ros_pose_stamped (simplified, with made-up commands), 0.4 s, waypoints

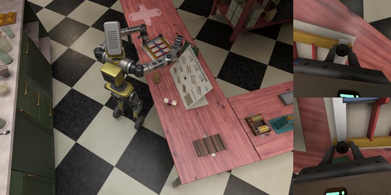R 591 -361 1000, 0 0 -100, 34 94 0, 50. L 564 36 997, 0 0 -100, 46 89 0, 35. Base. Camera -780 -822 2547, 41 27 -87, 50 -87 -3
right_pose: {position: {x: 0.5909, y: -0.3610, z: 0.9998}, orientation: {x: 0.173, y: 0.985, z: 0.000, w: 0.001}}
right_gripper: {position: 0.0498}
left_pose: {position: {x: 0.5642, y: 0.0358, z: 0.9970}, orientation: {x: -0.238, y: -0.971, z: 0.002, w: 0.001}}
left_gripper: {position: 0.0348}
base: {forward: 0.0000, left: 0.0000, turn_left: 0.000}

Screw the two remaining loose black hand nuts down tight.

right_pose: {position: {x: 0.5917, y: -0.3605, z: 0.9996}, orientation: {x: 0.174, y: 0.985, z: 0.000, w: 0.001}}
right_gripper: {position: 0.0143}
left_pose: {position: {x: 0.5651, y: 0.0361, z: 0.9963}, orientation: {x: -0.238, y: -0.971, z: 0.002, w: 0.001}}
left_gripper: {position: 0.0000}
